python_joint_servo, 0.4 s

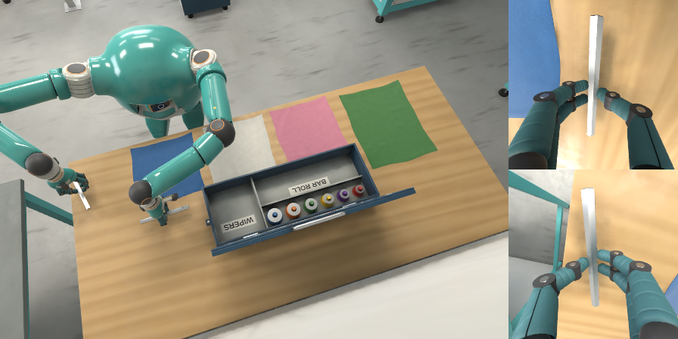R joints 134 94 -100 120 -75 81 113, 446 -299 48, -1 -1 -100, -46 89 0, 10, tips 0 -14 145, 12 13 146, -12 13 146. L joints 127 39 -83 73 -79 89 73, 583 21 48, 1 1 -100, 98 20 1, 10, tips 0 13 145, 12 -14 146, -12 -14 146. Torso joints 343. Base. Camera 928 330 1180, -39 3 -92, 12 99 -2
right.servo_j([2.337, 1.641, -1.749, 2.089, -1.309, 1.419, 1.976])
right.gripper.move(0.010)
right.move_thumb(0.000, -0.014, 0.145)
right.move_index(0.012, 0.013, 0.146)
right.move_middle(-0.012, 0.013, 0.146)
left.servo_j([2.215, 0.683, -1.448, 1.278, -1.378, 1.548, 1.271])
left.gripper.move(0.010)
left.move_thumb(0.000, 0.013, 0.145)
left.move_index(0.012, -0.014, 0.146)
left.move_middle(-0.012, -0.014, 0.146)
torso.move(0.343)
base.move(0.000, 0.000, 0.000)

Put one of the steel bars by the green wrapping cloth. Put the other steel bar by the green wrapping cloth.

right.servo_j([2.396, 1.625, -1.690, 2.070, -1.242, 1.509, 1.998])
right.gripper.move(0.000)
right.move_thumb(0.000, 0.003, 0.137)
right.move_index(0.012, -0.002, 0.140)
right.move_middle(-0.012, 0.000, 0.140)
left.servo_j([2.284, 0.711, -1.411, 1.289, -1.331, 1.626, 1.280])
left.gripper.move(0.000)
left.move_thumb(0.000, -0.004, 0.137)
left.move_index(0.012, 0.000, 0.140)
left.move_middle(-0.012, -0.001, 0.141)
